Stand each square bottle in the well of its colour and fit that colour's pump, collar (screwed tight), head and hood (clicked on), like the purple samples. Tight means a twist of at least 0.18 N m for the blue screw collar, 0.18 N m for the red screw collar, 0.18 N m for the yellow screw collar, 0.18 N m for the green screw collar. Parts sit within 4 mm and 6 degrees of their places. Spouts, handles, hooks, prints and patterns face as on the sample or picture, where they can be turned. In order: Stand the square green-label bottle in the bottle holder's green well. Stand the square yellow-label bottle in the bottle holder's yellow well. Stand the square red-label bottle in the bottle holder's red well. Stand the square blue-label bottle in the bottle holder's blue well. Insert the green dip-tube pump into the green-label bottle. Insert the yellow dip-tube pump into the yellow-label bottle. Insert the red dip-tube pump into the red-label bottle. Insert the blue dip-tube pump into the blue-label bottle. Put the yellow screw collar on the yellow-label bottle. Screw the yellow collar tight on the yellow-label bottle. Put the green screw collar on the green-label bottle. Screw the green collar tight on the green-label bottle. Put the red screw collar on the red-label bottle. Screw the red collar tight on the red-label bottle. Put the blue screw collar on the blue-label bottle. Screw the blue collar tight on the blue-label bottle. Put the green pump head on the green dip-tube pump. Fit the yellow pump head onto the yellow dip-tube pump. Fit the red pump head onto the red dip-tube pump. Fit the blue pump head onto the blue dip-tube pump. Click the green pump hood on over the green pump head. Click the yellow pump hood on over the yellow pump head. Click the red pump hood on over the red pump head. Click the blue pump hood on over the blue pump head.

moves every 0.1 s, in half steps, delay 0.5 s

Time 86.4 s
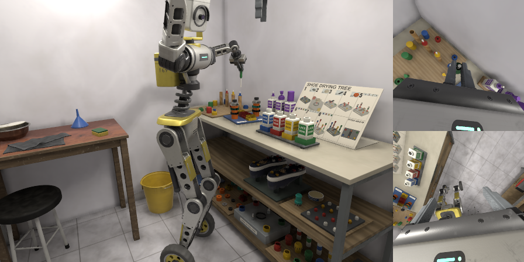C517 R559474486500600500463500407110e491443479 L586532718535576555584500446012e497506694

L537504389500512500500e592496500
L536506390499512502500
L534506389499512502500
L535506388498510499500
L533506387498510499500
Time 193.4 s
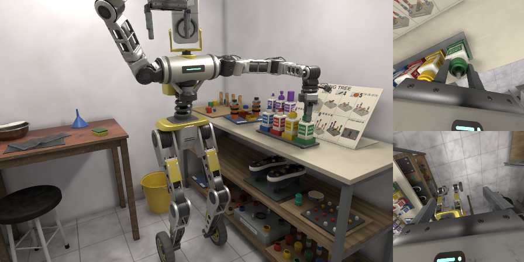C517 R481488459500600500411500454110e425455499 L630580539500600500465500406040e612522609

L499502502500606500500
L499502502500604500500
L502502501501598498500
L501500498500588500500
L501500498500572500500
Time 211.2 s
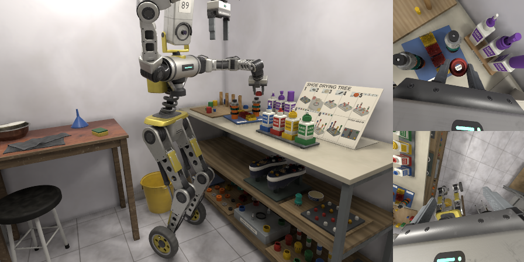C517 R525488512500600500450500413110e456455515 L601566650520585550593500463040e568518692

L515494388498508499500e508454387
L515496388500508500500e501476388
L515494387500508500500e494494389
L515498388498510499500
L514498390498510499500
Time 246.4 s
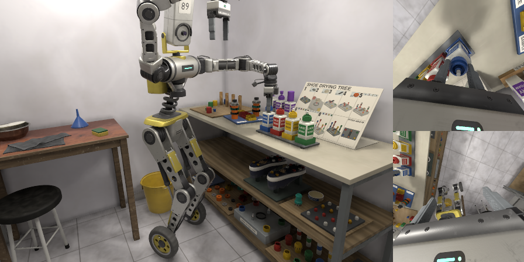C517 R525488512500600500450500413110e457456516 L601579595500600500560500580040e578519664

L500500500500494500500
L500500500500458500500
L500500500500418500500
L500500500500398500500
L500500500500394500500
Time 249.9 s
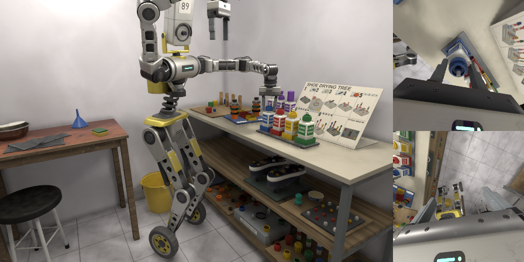C517 R525488512500600500450500413110e457456516 L601580595500600500597500475050e578520664

hold
hold
hold
L500500500500500500494
hold
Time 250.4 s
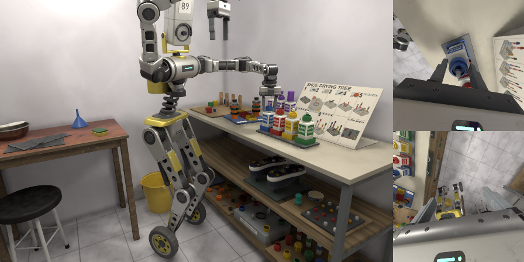C517 R525488512500600500450500413110e457456516 L601580595500600500599500488050e578520664

hold
L500500500500542500500
L500500500500586500500
L500500500500604500500
L500500500500606500500
L500500500500606500500e500496500
L500500500501606498500
L500500500501606498500
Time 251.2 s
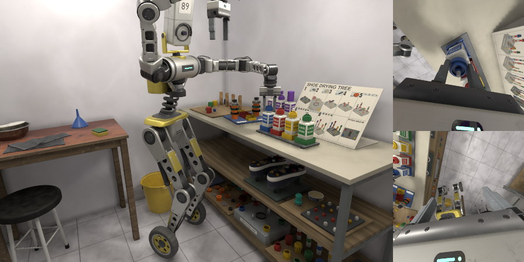C517 R525488512500600500450500413110e457456516 L601580595500600500591500459040e578520664

L500500500500606500500
L502500501500606500500
L500500500500608500500
L500500500500608500500e500496500
L500500500500606500500
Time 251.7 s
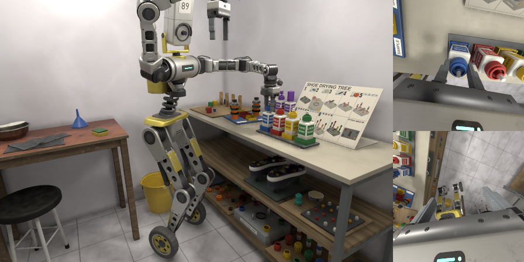C517 R525488512500600500450500413110e457456515 L600580595500600500518500402040e578520664

L500500500500606500500
L500500500500606500500
L500500500498606499500
L500500500498606499500
L500500500500606500500e501492498
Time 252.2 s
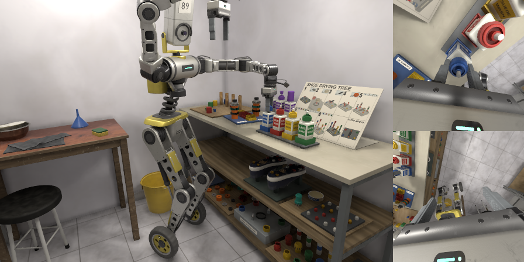C517 R525488512500600500450500413110e457456515 L600580595500600500429500430040e578520663

L501500498500606500500
L500500500500606500500
L500500500498606499500
L500500500498606499500
L501500498500606500500
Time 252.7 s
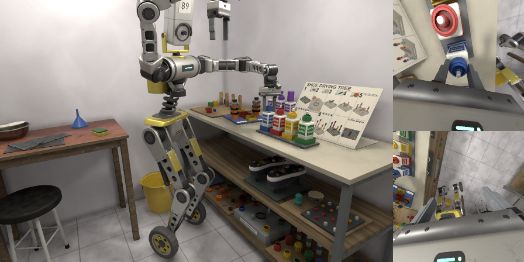C517 R525488512500600500450500413110e457456515 L600580595500600500400500509040e578520664

L501500498500606500500
L500500500500606500500
L500500500500608500500
L500500500500608500500
L500500500500606500500e501492498
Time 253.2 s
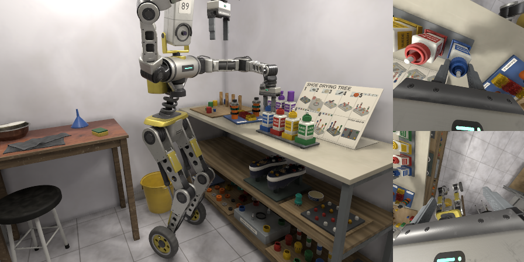C517 R525488512500600500450500413110e457456516 L600580595500600500460500592040e578520664

L500500500500600500500
L500500500500574500500
L500502500500544500510
L500500500500520500500
L500500500
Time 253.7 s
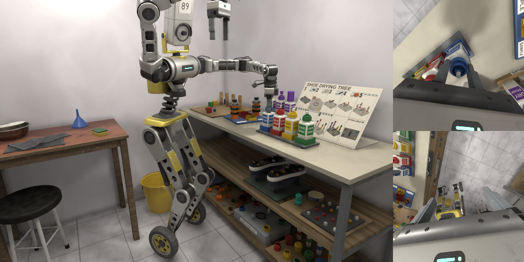C517 R525488512500600500450500413110e457456516 L600580595500600500553500585040e578519663

hold
L500500500500492500500
L500500500500456500500
L500500500500418500500
L500502500500398500500
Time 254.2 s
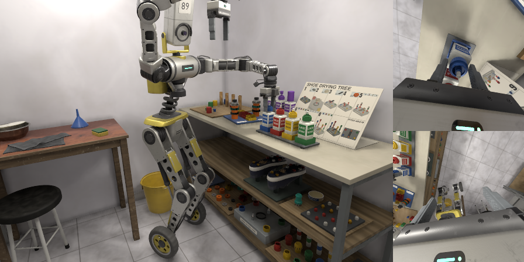C517 R525488512500600500450500413110e457456516 L600580595500600500581500558050e578519663

L500500500500394500500
L500500500500394500500
L500500500500394500500
L500500500500394500500e500498500
L500500500500394500500
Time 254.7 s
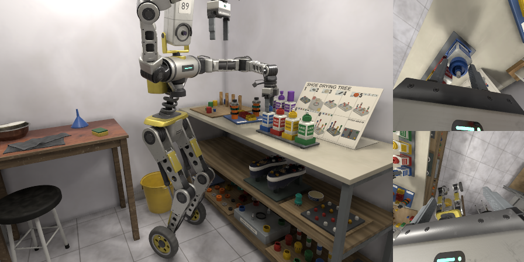C517 R525488512500600500450500413110e457456515 L600580595500600500544500590050e578520663

L500500500498394499500
L500500500498394499500
L500500500500394500500
L500500500500394500500e501494498
L500500500500394500500
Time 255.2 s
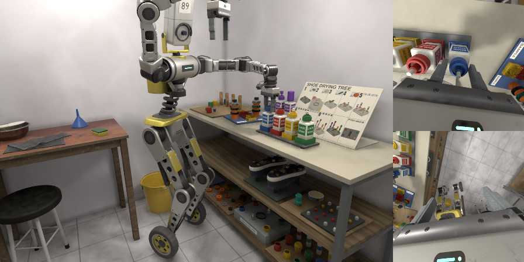C517 R525488512500600500450500413110e457456515 L601580595500600500450500587050e578520663

L500498500500394500500
L500500500500394500500
L500500500500394500500
L500500500500394500500
L500500500500394500500
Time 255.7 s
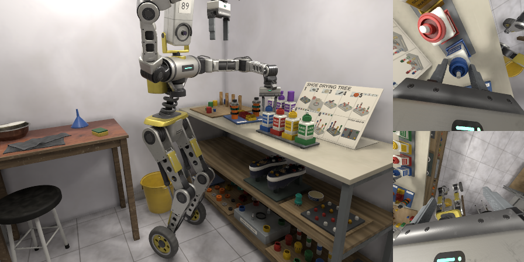C517 R525488512500600500450500413110e457456515 L600580595500600500400500508050e578520664

L500500500500394500500
L500500500500394500500e500496500
L500500500500394500500
L500500500500394500500
L500502500500394500500
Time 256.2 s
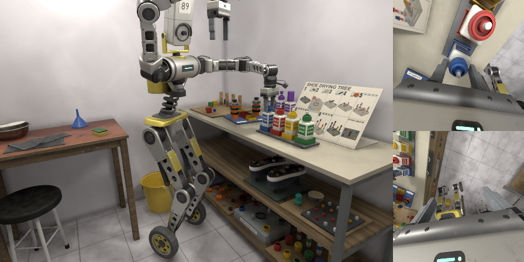C517 R525488512500600500450500413110e457456516 L600580595500600500437500422050e578520664

L500500500500394500500
L500500500500394500500
L500500500500394500500e501496498
L500500500500394500500
L500498500500398500500
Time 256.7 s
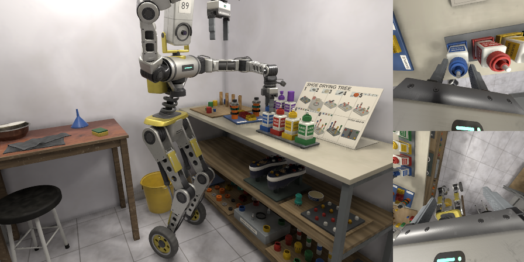C517 R525488512500600500450500413110e457456515 L600580595500600500529500404050e578520664

L500500500500426500500
L500500500500456500500
L500500500
L500500500500494500500
hold
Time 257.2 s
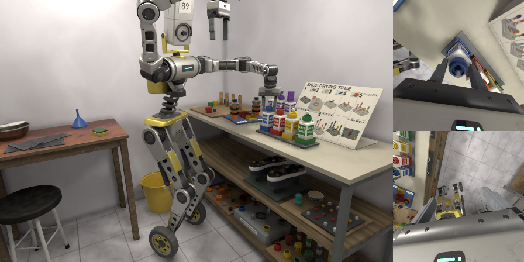C517 R525488512500600500450500413110e457456516 L600580595500600500592500460050e578520664

L500500500500500500486
hold
hold
hold
hold
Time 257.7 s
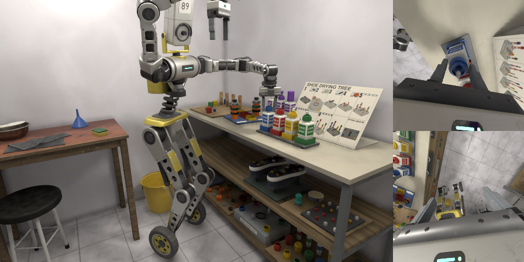C517 R525488512500600500450500413110e457456516 L601580595500600500599500488050e578521664

L500500500500500500493
L500500500500500500504
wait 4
L500500500500542500500
L500502500500586500500
L500502500500604500500
L502502501500604500500
L502502501502604501500
L502502501500604500500e501492498
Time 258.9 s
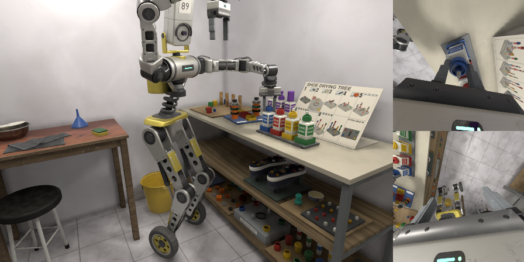C517 R525488512500600500450500413110e457456516 L600580595500600500597500477040e578521664

L500502500500604500500
L500502500501604498500
L500502500501604498500
L502502501500604500500
L502502501500604500500
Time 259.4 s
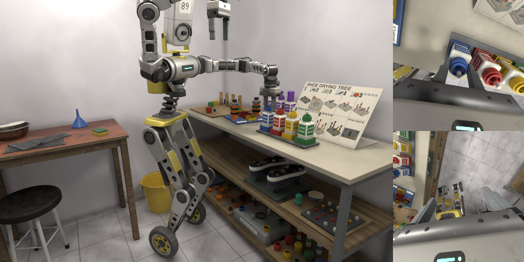C517 R525488512500600500450500413110e457456516 L600580595500600500538500408040e578520664

L502502501500604500500
L500502500501604498500
L500502500501604498500
L502502501500604500500
L503502499500604500500
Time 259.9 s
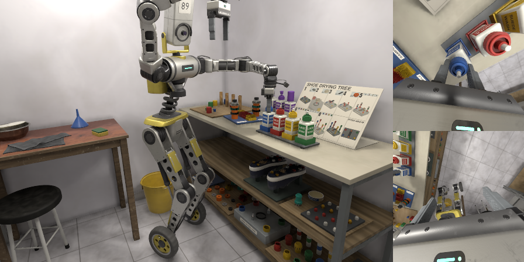C517 R525488512500600500450500413110e457456515 L600580595500600500447500415040e578520664

L501502498500604500500e500492500
L500502500499604497500
L500502500498604499500
L500502500500606500500
L501502498500598500500
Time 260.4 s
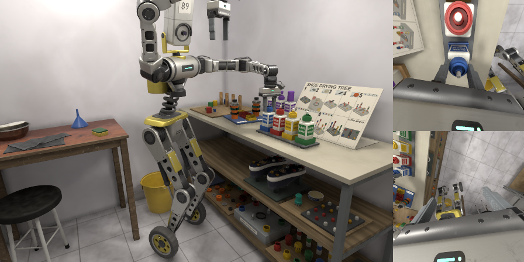C517 R525488512500600500450500413110e457456515 L600581595499600500400499494040e578521663

L501500498500588500500
L500500500500572500500
L500500500500554500500
L500500500500530500500
L500500500500512500500
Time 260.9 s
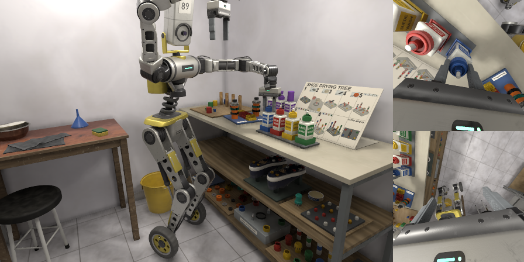C517 R525488512500600500450500413110e457456516 L600581595500600500434500575041e578520664

hold
hold
L500500500500504500516
hold
hold
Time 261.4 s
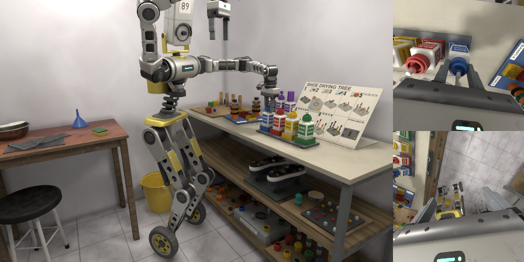C517 R525488512500600500450500413110e457456516 L601581595500600500467500594040e578520664

hold
L500490500
L500470500
L500452500
L499440502
L499442515500494500500
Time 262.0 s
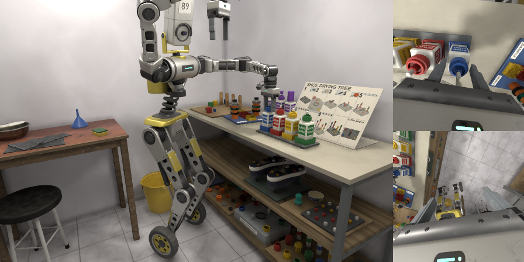C517 R525488512500600500450500413110e457456516 L601581595500600500468500595056e578520664

L499454533500486500500
L497470555500480500480
L497484575500474500500
L496498590500470500500e475492579
L495508597500470500500e469496583
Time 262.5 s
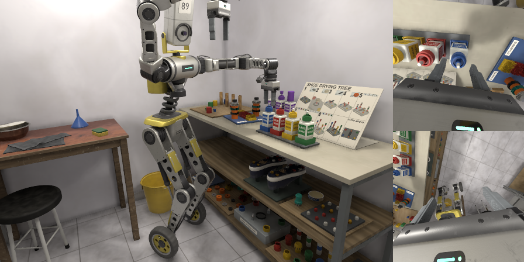C517 R525488511500600500450500413110e457456516 L600569596500600500467500594056e578515665

L494512591499472502500e466508579
L496512579501474503500
L498512562502480501500
L498508544500486500500
L498504526500492500500
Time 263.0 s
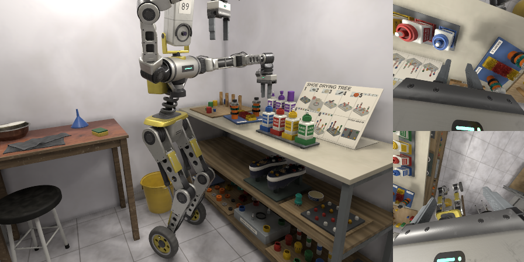C517 R525488512500600500450500413110e457457516 L599565616501600500446501584036e572513683

L499502511
hold
hold
B500500502
B500500510
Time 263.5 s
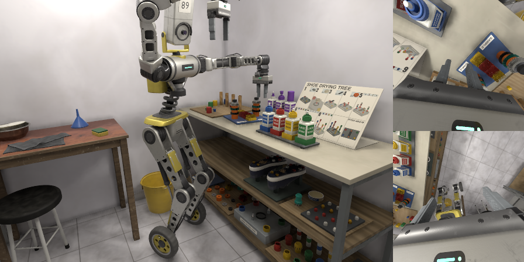C517 R525488512500600500450500413110e456455515 L598568631500600499433501574036e565515696

B500500522
L499500502500498500500 B500500534
B500500544
R502500501 L501500503 B500500554
B500500563
R501500503 B500500569
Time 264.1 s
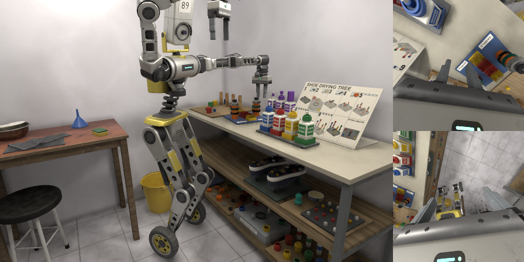C517 R527488513500600500452500413110e459455515 L598568634500600500431500573036e563515699

B500500574
B500500578
R500500500 L497500501 B500500580
B500500580
B500500578
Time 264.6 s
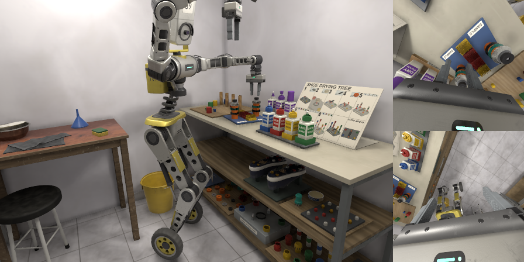C517 R545488526500600500469500405110e480455516 L591568659500600500418500558036e543515717

R500500500 B500500575
B500500569
B500500562
L503500499 B500500554
B500500545
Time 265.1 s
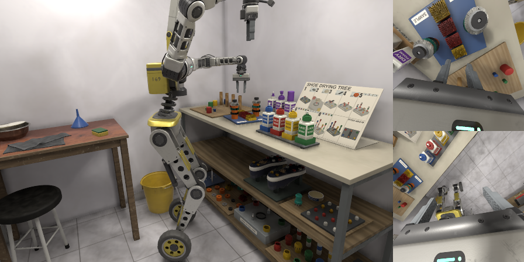C517 R566488553500600500498500400110e507455524 L572568693500600500405500532036e509515735

R499500497 B500500534
B500500523
L501500498 B500500511
R501500498
R501500498 L501500498
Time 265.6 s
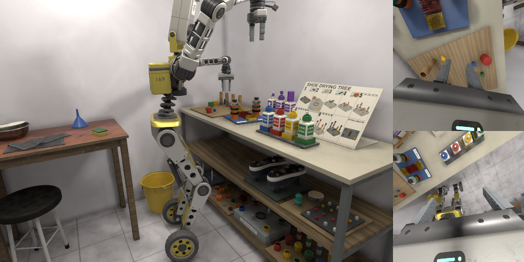C517 R577488578500600500521500402110e525455535 L550568716500600500400500509036e481515741

hold
hold
L486514513500494500500
L470530527500486500500
L451548542500480500500
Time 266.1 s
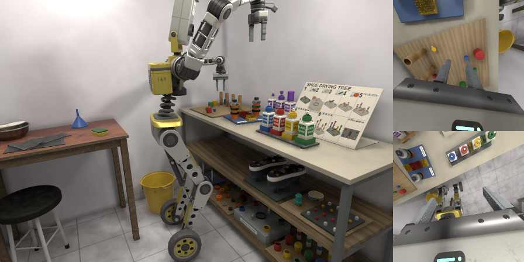C517 R578488584500600500527500404110e528455538 L544568720500600500400500503036e475515742

L442560551500476500500
L437568558500472500500
L433570560500470500500
L433572560500470500500
L438570556500472500500
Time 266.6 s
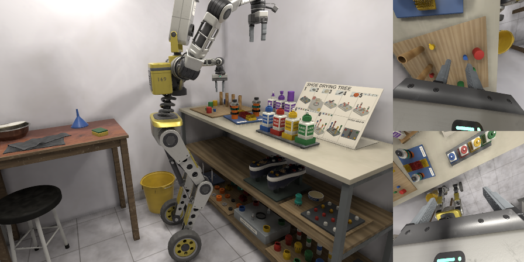C517 R578488584500600500527500404110e528455538 L540572724500600500400500496036e469517743

L451562542502478501500
L468550528502486501500
L486532515
L495518504
L501508498
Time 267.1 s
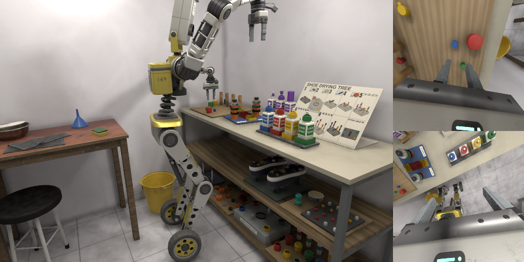C517 R578488584500600500527500404110e528455538 L523590739500600499404500471036e452519742

hold
hold
L500500500
hold
hold
